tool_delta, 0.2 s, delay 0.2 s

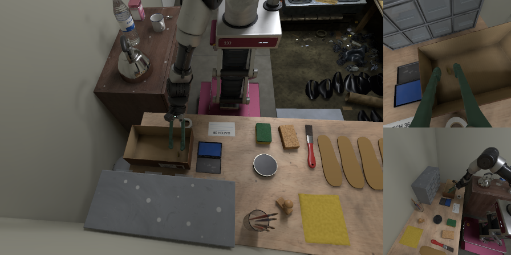R -143 786 334, -12 79 -60, -98 -1 19, 34. Camera 860, -9 88 47, 100 10 0

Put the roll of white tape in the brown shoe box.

R484497412497508504537
